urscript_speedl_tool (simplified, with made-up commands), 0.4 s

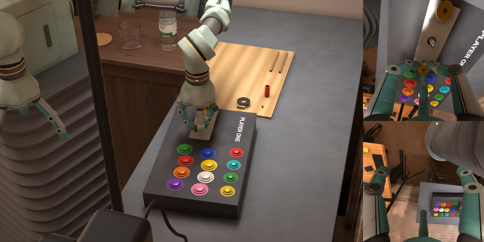R -365 748 943, 0 100 0, 67 0 74, 142, tips 0 -82 147, 71 41 147, -71 41 147. L 4 929 1164, 0 100 0, 83 0 56, 19, tips 0 17 146, 14 -9 145, -17 -8 146. Base. Camera 1022, -3 61 79, 100 5 0

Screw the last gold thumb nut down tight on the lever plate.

right: speedl(in_tool([0.000, 0.000, 0.000, 0.00, 0.00, 0.00]), a=5)
right: rq_move(0)
right: set_thumb([0.000, 0.000, 0.000])
right: set_index([0.000, 0.000, 0.000])
right: set_middle([0.000, 0.000, 0.000])
left: speedl(in_tool([0.002, 0.004, 0.007, 0.00, 0.00, 0.00]), a=5)
left: rq_move(246)
left: set_thumb([0.000, 0.000, 0.000])
left: set_index([0.000, 0.000, 0.000])
left: set_middle([0.000, 0.000, 0.000])
set_base([0.000, 0.000, 0.000])
